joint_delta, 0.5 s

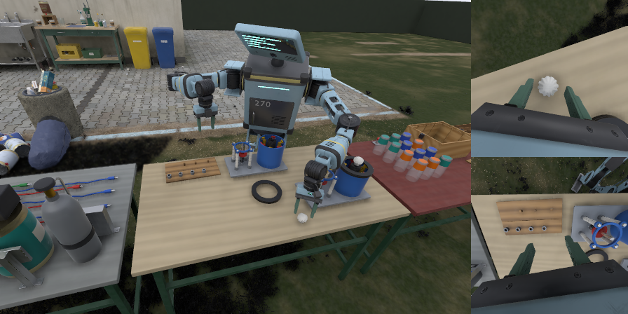R joints 108 65 -77 120 -85 100 17, 408 -311 272, 1 0 -100, -62 79 -1, 60. L joints 98 27 -99 61 -104 55 34, 672 219 58, 34 -4 -94, -11 -99 1, 62. Torso joints 460. Base. Camera 1372 8 833, -79 -13 -59, -19 98 4

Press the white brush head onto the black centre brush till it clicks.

R500499500500500500501500 L468488497469488465494500 B500500500
